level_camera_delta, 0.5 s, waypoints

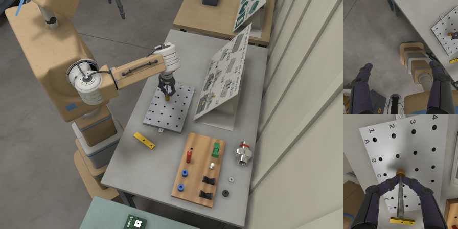R -21 1130 872, 0 100 0, 88 0 -48, 2, tips 0 -10 145, 0 9 146. L -276 810 1162, 0 100 0, 55 0 -84, 126, tips 0 75 146, 0 -74 147. Base. Camera 1207, 0 84 55, 100 0 0

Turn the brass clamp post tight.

R499500500500638500498t500509496i500485493 L500500500 B500500500
